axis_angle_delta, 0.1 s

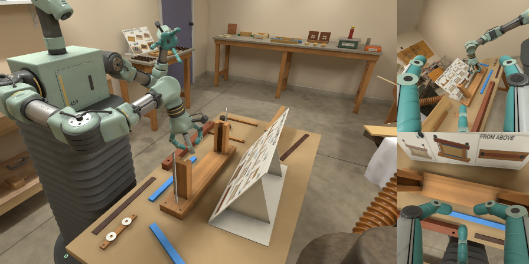R 554 65 150, 27 15 -95, -33 -91 -24, 43, tips 0 -30 133, 26 15 132, -26 15 133. L 265 395 428, 63 -78 -7, -78 -63 -1, 142, tips 0 82 147, 71 -41 147, -71 -41 147. Base. Camera 921 -588 651, -40 77 -50, 89 46 0

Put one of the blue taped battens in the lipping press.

right position: -2.9 -0.3 -5.3; rotation: -0.29 0.76 -0.59 11.9; gripper: 4.4; thumb: 0.0 0.0 0.0; index: 0.0 0.0 0.0; middle: 0.0 0.1 0.0
left position: 0.0 0.0 0.0; rotation: 0.68 -0.67 -0.31 0.1
